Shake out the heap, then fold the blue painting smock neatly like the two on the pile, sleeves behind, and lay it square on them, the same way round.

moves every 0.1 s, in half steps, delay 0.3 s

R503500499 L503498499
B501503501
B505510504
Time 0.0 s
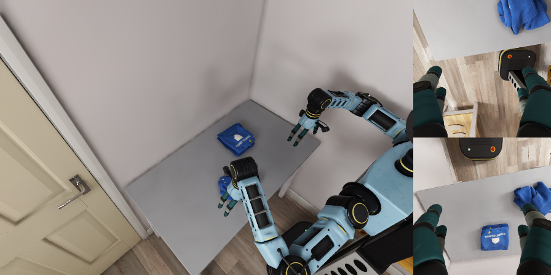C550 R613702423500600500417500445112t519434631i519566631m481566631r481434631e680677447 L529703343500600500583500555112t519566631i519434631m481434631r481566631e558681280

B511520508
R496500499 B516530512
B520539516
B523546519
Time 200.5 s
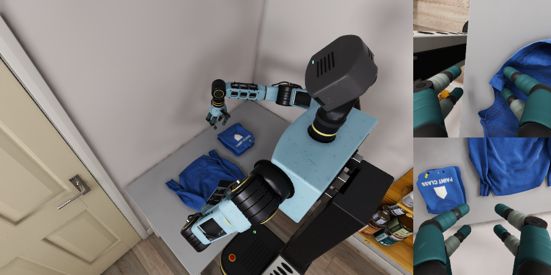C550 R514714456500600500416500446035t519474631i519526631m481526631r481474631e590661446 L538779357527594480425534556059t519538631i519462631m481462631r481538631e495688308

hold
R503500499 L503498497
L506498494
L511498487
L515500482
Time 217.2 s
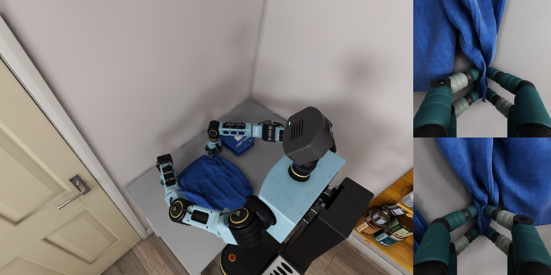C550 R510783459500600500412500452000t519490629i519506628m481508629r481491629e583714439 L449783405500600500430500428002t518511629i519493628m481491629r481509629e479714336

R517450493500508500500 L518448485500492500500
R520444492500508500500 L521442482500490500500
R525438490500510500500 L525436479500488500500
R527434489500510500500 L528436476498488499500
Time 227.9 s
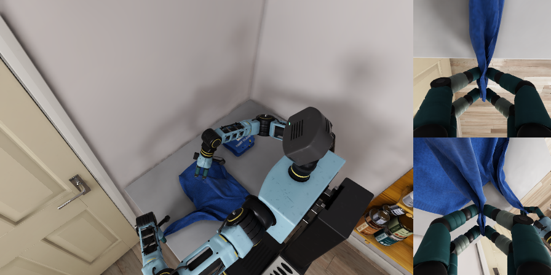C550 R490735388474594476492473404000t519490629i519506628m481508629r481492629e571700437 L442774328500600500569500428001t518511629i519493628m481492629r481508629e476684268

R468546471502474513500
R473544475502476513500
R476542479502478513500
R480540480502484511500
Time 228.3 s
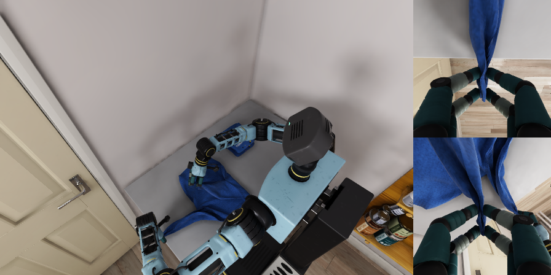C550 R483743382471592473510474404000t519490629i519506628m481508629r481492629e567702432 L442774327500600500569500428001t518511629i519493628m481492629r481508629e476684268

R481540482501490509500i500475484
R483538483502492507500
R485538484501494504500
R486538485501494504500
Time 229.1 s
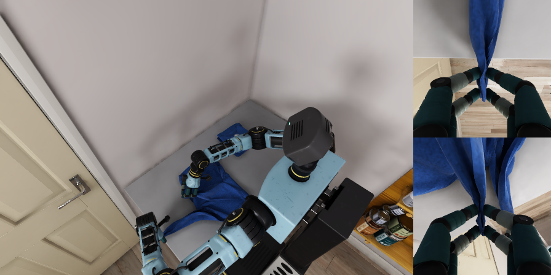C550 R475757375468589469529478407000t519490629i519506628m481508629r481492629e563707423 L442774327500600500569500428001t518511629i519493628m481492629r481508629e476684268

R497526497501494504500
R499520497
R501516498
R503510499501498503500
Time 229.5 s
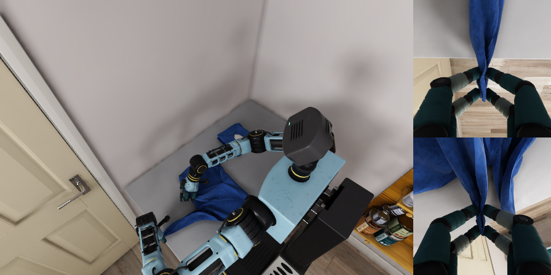C550 R473763373467589468533479408000t519490629i519506628m481508629r481492629e562709419 L442774327500600500569500428001t518511629i519493628m481492629r481508629e476684268

R503506499
hold
hold
hold
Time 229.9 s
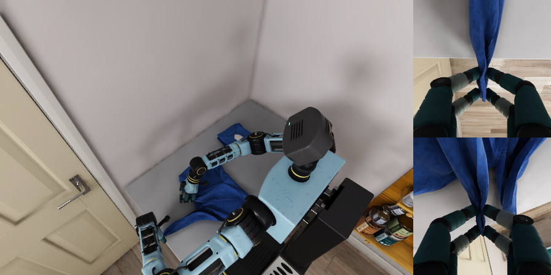C550 R472766373467589468535480408000t519490629i519506628m481508629r481492629e562710418 L442774328500600500569500428001t518511629i519493628m481492629r481508629e476684268

hold
hold
hold
R506498502
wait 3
R503498499
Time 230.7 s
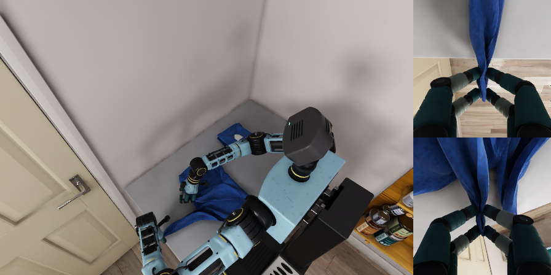C550 R472767373466588468535480409000t519490629i519506628m481508629r481492629e562710418 L442774327500600500569500428001t518511629i519493628m481492629r481508629e476684268

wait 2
R503500497
R502500494
R501504490500498500500
R503504486
R502508482501496503500
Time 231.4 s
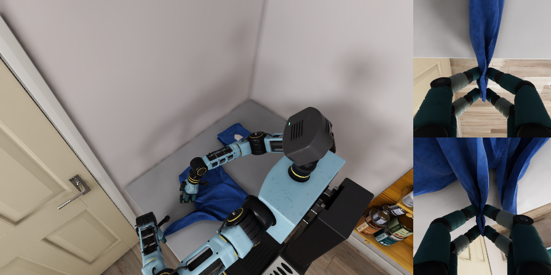C550 R472767373466588468535480409000t519490629i519506628m481508629r481492629e562711418 L442774328500600500569500428001t518511629i519493628m481492629r481508629e476684268

R504508478501494503500
R504508476501494503500
R506506477501494503500
R507504481503494503500
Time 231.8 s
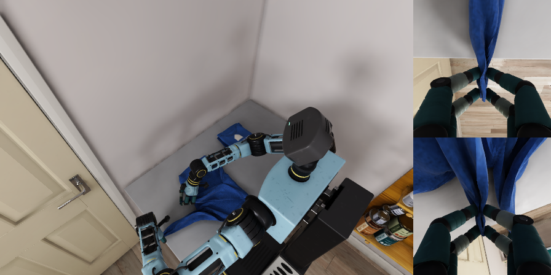C550 R472768370466588468537481409000t519490629i519506628m481508629r481492629e562711417 L442774327500600500569500428001t518511629i519493628m481492629r481508629e476684268

R505502485503494503500
R506500489503494503500
R506498494501494503500
R507494498500498500500
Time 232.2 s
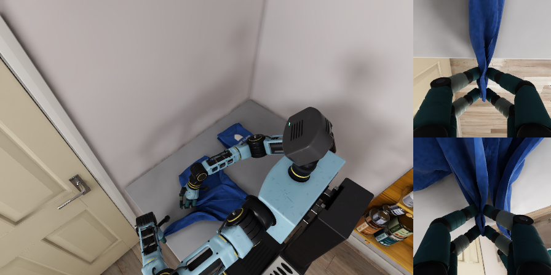C550 R472769367466588467540482410000t519490629i519506628m481508629r481492629e561712415 L442774327500600500569500428001t518511629i519493628m481492629r481508629e476684268

R509488505496506499500
R512476515495512496500
R515466522495514496500
R519454530496514494500
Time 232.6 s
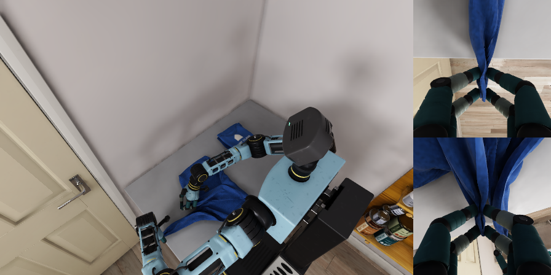C550 R473769365467588467542483411000t519490629i519506628m481508629r481492629e561712415 L442774328500600500569500428001t518511629i519493628m481492629r481508629e476684268

R523450536494514494500e512484543
R526448541494514494500
R526448546494514494500
R526454546494514494500
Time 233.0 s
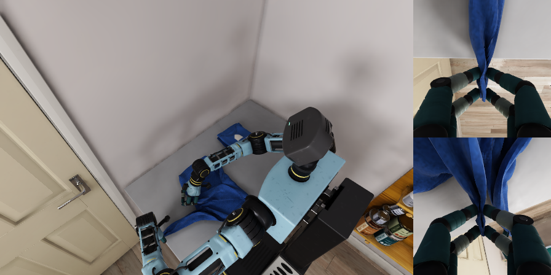C550 R475763369466588468534480408000t519490629i519506628m481508629r481492629e563711419 L442774328500600500569500428001t518511629i519493628m481492629r481508629e476684268

R525462547494514494500
R524474545494516494500
R524484545492518493500
R524490547490522492500
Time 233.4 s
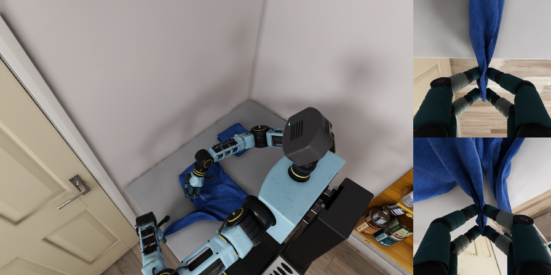C550 R479755377466588467526475407000t519490629i519506628m481508629r481492629e567709427 L442774328500600500569500428001t518511629i519493628m481492629r481508629e476684268

R522494550488524492500
R523496553488524492500
R523496555488524492500
R522496557488524492500
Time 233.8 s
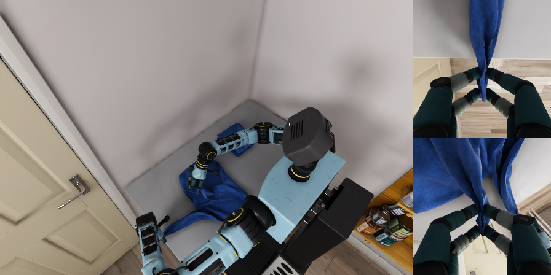C550 R483752385466588467514470406000t519490629i519506628m481508629r481492629e571709433 L442774327500600500569500428001t518511629i519493628m481492629r481508629e476684268

R522496557488526492500
R521498559488526492500
R520498558490526492500
R518498557490524492500
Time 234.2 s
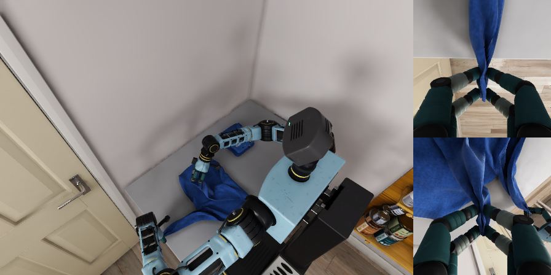C550 R486752394465587466499463407000t519490629i519506628m481508629r481492629e577710438 L442774328500600500569500428001t518511629i519493628m481492629r481508629e476684268

R518498555490524492500
R516500550489524490500
R516502550491524490500
R513508547491522490500
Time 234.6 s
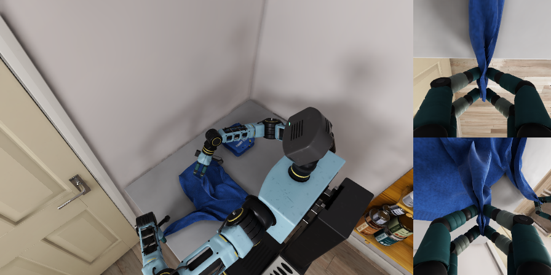C550 R489752404464587465483457411000t518490629i519506628m481508629r481492629e582710441 L442774328500600500569500428001t518511629i519493628m481492629r481508629e476684268

R512514549492520493500
R511524546492520493500
R510530548492520493500
R511536546492520493500
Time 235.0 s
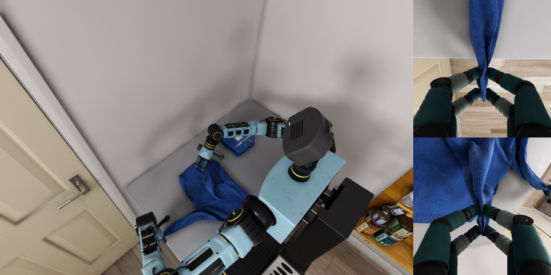C550 R491752412464587465469454417000t518490629i519506628m481508629r481492629e586711443 L442774328500600500569500428001t518511629i519493628m481492629r481508629e476684268

R510538544492520493500e508504501
R509540541492520493500
R507540539493520491500
R507540532494520492500
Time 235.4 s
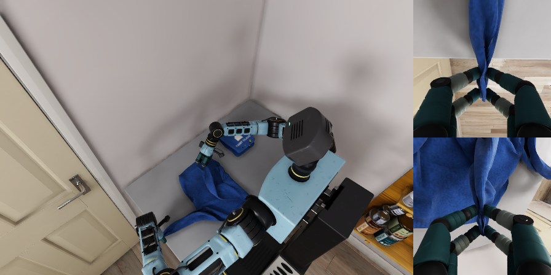C550 R492758420464586465458451424000t518490629i519506628m481508629r481492629e589712444 L442774328500600500569500428001t518511629i519493628m481492629r481508629e476684268

R507538528494518494500
R506536524495514496500
R507532522495510496500
R506530519497508497500
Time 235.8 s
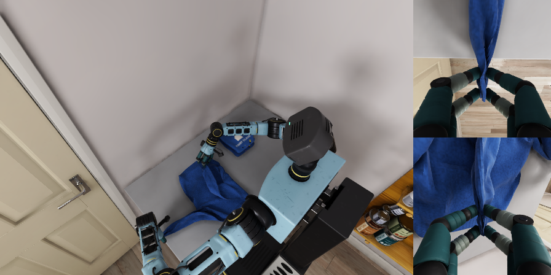C550 R493765426464587465447450431000t518490629i519506628m481508629r481492629e590713444 L442774328500600500569500428001t518511629i519493628m481492629r481508629e476684268

R507530517499508497500
R506528513499508497500
R505526510499506497500
R506520506499506497500
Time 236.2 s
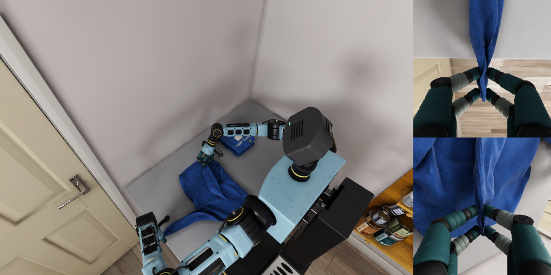C550 R494770430464586465442450436000t518490629i519506628m481508629r481492629e590715442 L442774328500600500569500428001t518511629i519493628m481492629r481508629e476684268

R504516506
R503510503
R504506501500502500500
hold
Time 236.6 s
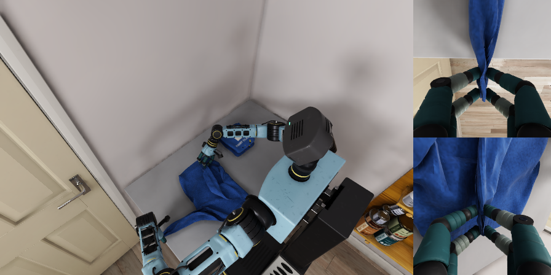C550 R494775432464587465439450439000t518490629i519506628m481508629r481492629e590716441 L442774328500600500569500428001t518511629i519493628m481492629r481508629e476684268

hold
R502500501
hold
hold
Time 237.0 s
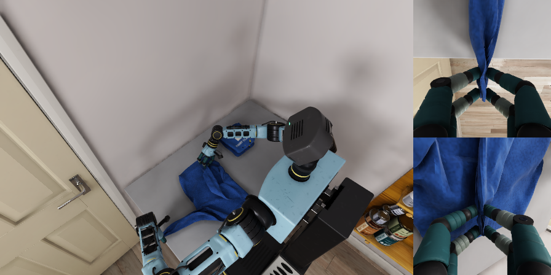C550 R494776432464587466438450439000t518490629i519506628m481508629r481492629e590716441 L442774328500600500569500428001t518511629i519493628m481492629r481508629e476684268

hold
R499498497501500498500
R496500494504500495500
R491502490507500492500
R486504486510500489500
